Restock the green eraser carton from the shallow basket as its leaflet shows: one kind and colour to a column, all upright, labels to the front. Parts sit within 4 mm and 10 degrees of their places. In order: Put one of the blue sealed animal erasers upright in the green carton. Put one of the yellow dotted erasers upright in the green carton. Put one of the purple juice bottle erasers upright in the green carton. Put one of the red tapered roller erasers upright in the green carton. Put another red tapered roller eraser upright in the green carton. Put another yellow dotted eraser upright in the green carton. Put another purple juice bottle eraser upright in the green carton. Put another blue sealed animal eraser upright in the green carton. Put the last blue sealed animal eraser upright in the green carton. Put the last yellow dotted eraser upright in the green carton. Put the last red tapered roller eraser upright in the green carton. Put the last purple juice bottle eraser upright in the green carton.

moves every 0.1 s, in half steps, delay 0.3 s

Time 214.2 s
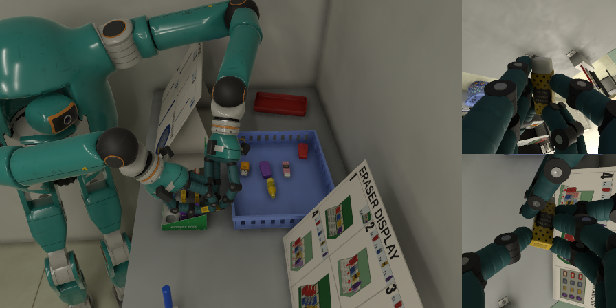C540 R490665403562578513578438500015t500486645i512520646m488517645e384640408 L497668411489580441570464438014t500519644i512486657m488488656e511610519

Lt500506500
Lt500506500
Lt500507500i500496501
Lt500507500
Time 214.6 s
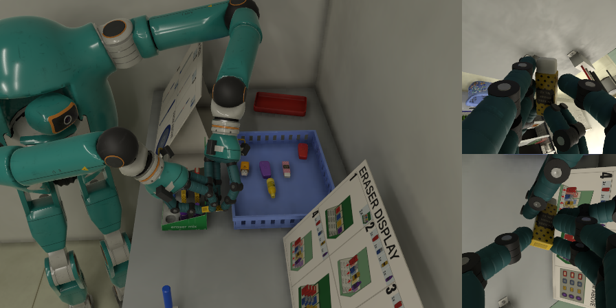C540 R490665403562577513578438500015t500486645i512520646m488517645e384639408 L497668411489580441570464438019t500527644i512490656m488491656e511610519

Lt500506500
hold
hold
L501494509
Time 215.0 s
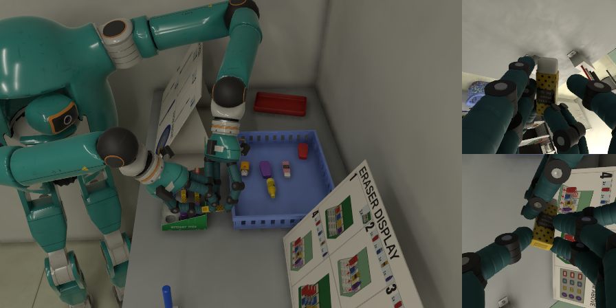C540 R490665403562577513578438500015t500486645i512520646m488517645e384639408 L497668411489580441570464438029t500535644i512487657m488491656e511610519

R497498501500498500500 L501490522501502498500
R487494506494492498500 L510488544503508492500
R474494514485484495500 L520492564503518484500t500501500
R460504531470466490500 L541502579508536471500t500500501
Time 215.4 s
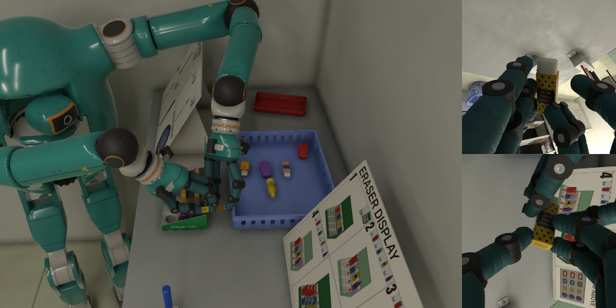C540 R490665403562577513578438500015t500486645i512520646m488517645e384640408 L497667412489580441570464438032t500538644i512486657m488491656e511610519

R450516548455450485500 L559514588512554458500t500499500
R445526557444440483500e440538460 L570522592516564453500m500495501
R445530562438436483500 L574526593519568451500
R445532564438436483500 L573526595520572454500t500499499
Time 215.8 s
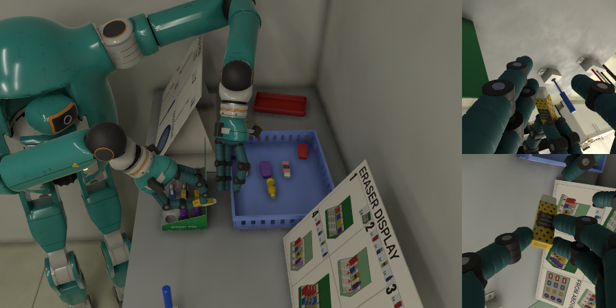C540 R484665408564576512572435525015t500486645i512520646m488517645e378644404 L504667427492584446549456424031t500538645i512486657m488493655e509607530

R445530564436436482500 L575526595521574457500
R445532564436438484500 L575526595522576459500
R446532564435440486500 L576526593523576463500t500499500
R446532564432440488500 L576526593524576466500
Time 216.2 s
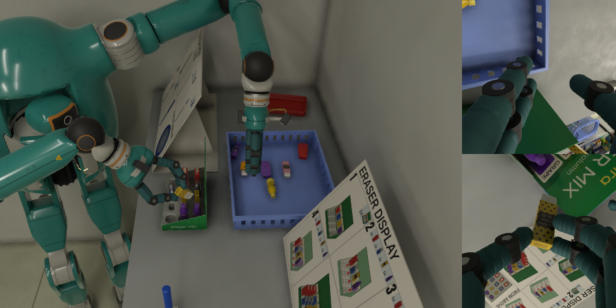C540 R472671421569572508539454579015t500486645i512520646m488517645e366651397 L520672447499592460489460409031t500537644i512486657m488491656e505605541

R448534560435444486500 L573526595526578469500
R464542551446456486500 L573526595529580472500t500501500
R481552536461468485500 L575526595530580474500t500501500
R501554522479482487500 L577526592531578479500
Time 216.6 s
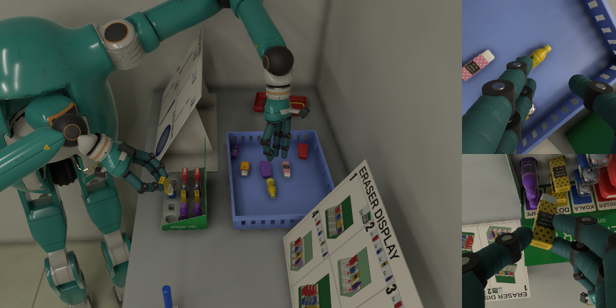C540 R461678435573568504494500600015t500486645i512520646m488517645e357652393 L537678468506596474433485427030t500536644i512486657m488490656e502604547

R512550508493494489500 L573528590532576481500
R512538502 L559532575528566486500
R506522500 L544536557522550491500
L525532532513528494500
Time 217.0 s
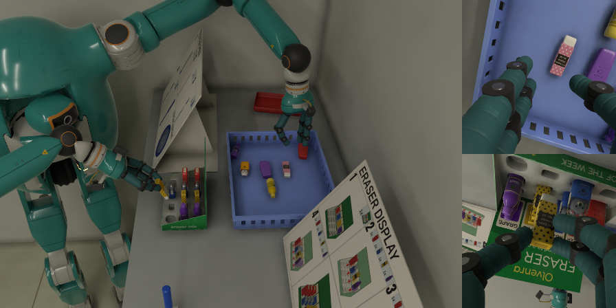C540 R458689442579561503476526594015t500486645i512520646m488517645e354656393 L554684488513599490403510477031t500536644i512486657m488490656e501604549

R500502500 L511524512505510498500
hold
L500504500500500500500
hold
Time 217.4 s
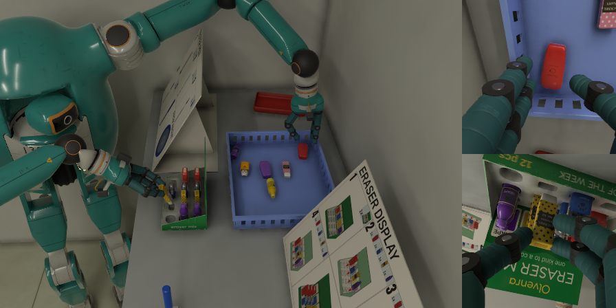C540 R459693442580560503476526594015t500486645i512520646m488517645e354661395 L562691499517598498402517509031t500537644i512486657m488490656e502605548

L498500499
R501502498
R501506496496500499500 L500504500500506500500
R501512496494500500500 L499510502500512500500
R501512498 L499522504500516500500
R500508500 L499532504501516498500
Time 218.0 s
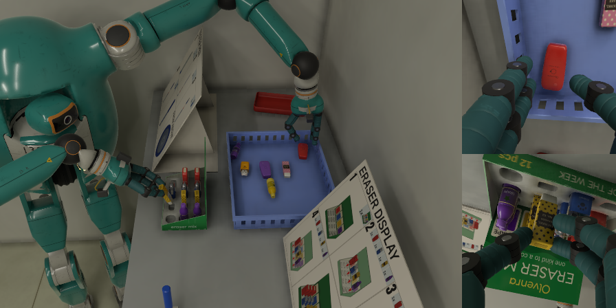C540 R459693442580560503477526594015t500486645i512520646m488517645e354661395 L562692499517598499402517509031t500537644i512486657m488490656e503605547

R497506501 L499538502501510498500
R496504501 L500538500500504500500
R496502499501500504500 L502532501
R501502498499500508500 L502522501
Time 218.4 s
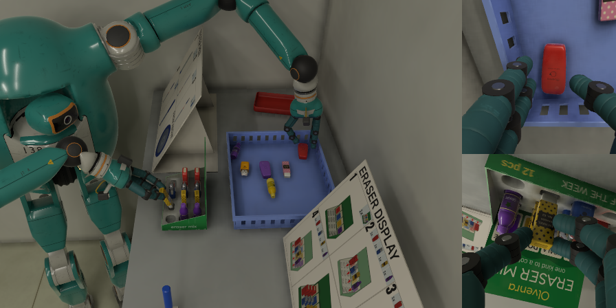C540 R460695441580560502477529593015t500486645i512520646m488517645e354662395 L562697499518598497404518519031t500537644i512486657m488490656e503606547

R511500499498500518500 L500516500
R516498501499500529500 L500514500
R521498501498502535500 L502510501
R523500501498502535500 L500506500
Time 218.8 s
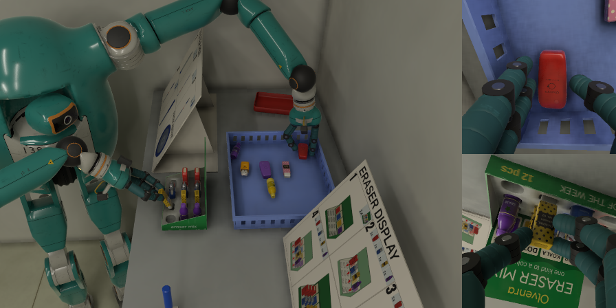C540 R459696441578562502476528593015t500486645i512520646m488517645e354661395 L562703499517598497404518521031t500537644i512486657m488490656e505608545

R521498501498500531500
R515498501498500525500
R508498501499500515500 L500500500
hold
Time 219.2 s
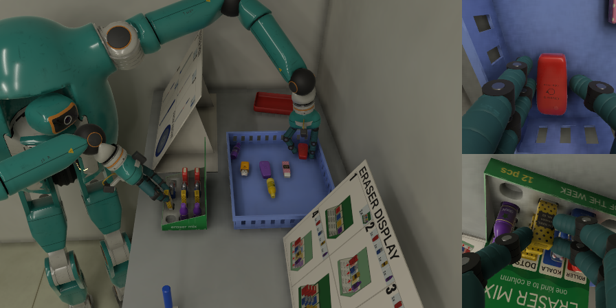C540 R463696441562579501470522593015t500486645i512520646m488517645e367649397 L562706499517598497404518521031t500537644i512486657m488490656e505609544

hold
hold
hold
hold
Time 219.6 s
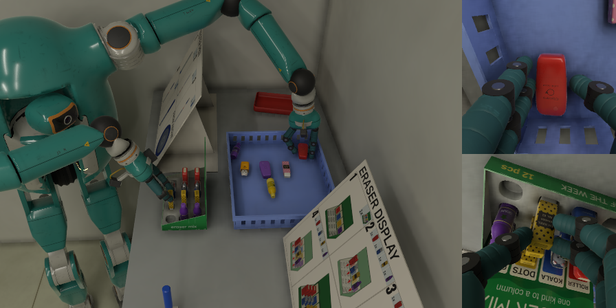C540 R465696442552585501468519593015t500486645i512520646m488517645e373644400 L562706499517598497404518521031t500537644i512486657m488490656e505609544

R498502499
R498504499
R502504501
R504504501
R504504501
hold
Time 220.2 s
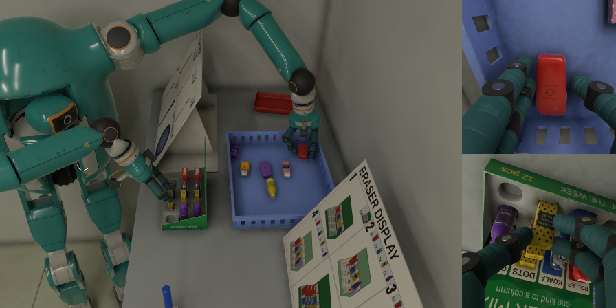C540 R465697442552585501468519593015t500486645i512520646m488517645e373644400 L562706499517598497404518521031t500537644i512486657m488490656e505609544

R500502500499500502500
hold
hold
Lt500492500
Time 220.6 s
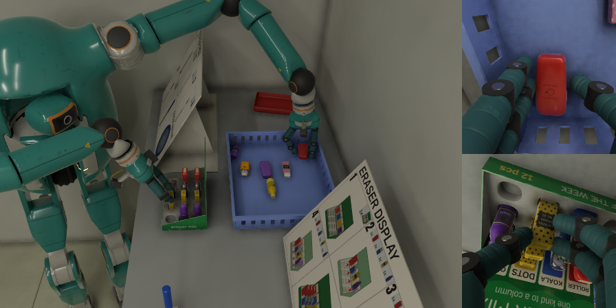C540 R465697442552585501468519593015t500486645i512520646m488517645e373644400 L562706499517598497404518521031t500537644i512486657m488490656e505609544

Lt500496502
Lt500494500
Lt500492500
Lt500491499
Lm500499500
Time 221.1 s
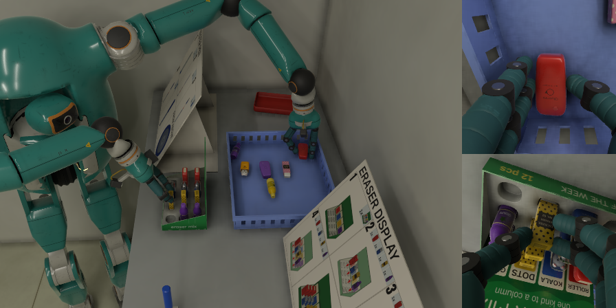C540 R465697442551586500467519593015t500486645i512520646m488517645e373644400 L562706499517598497404518521027t500532644i512486657m488490656e505609544

Lm500503500
Lt500496499i500501500
Lm500504499
Lt500497499i500503500m500505499
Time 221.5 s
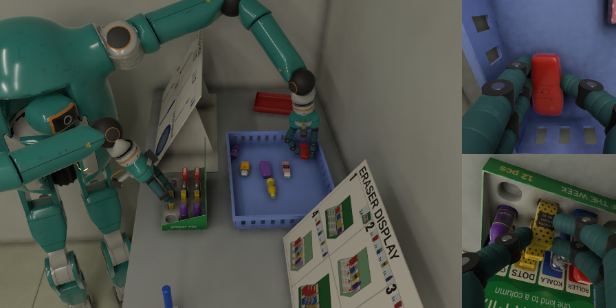C540 R465697442551586500467519593015t500486645i512520646m488517645e373644400 L562706499517598497404518521024t500527645i512486657m488487657e505609544

hold
hold
R500502500499502502500t500503499m500496499 L500486500
Rt500499500m500499500 L498470499
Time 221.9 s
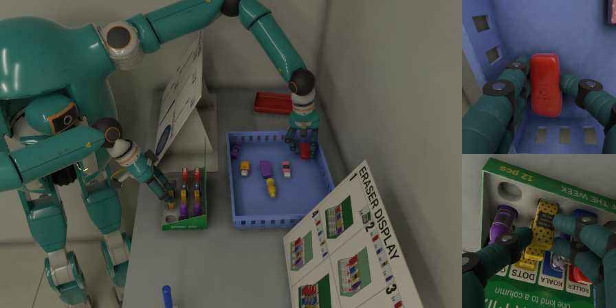C540 R465697442551586500467519593015t500486645i512520646m488517645e373644400 L562706499517598497404518521023t500526644i512485657m488487657e505609544

R499502502499502502500t500499500i500502500m500502500 L497448501
Rt500498500i500503500m500503500 L496434501
R500498500t500498500i500501500 L497440501
Ri500498500 L497460501
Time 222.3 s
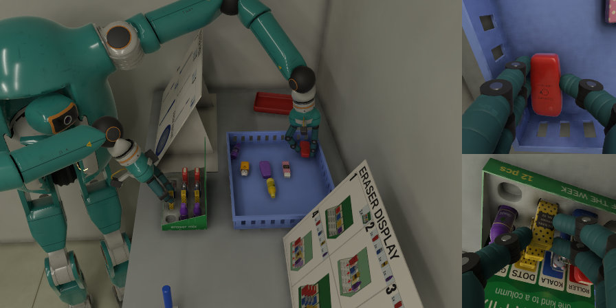C540 R465697442551586500468519593016t500485645i512520646m488517645e374644400 L562703499518598497404518521023t500527645i512485657m488487657e504608545

R502492501i500498500m500502500 L498482499
R500482500
R498472499t500496500m500501501
R496466499m500500501
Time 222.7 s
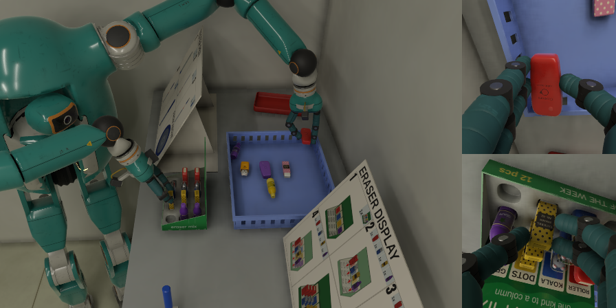C540 R465697442550586500468519593020t500483645i512522646m488519645e374644401 L561691500518598497404518521023t500527644i512485657m488487657e501604549

R488464498
R481468500
R487482500
hold
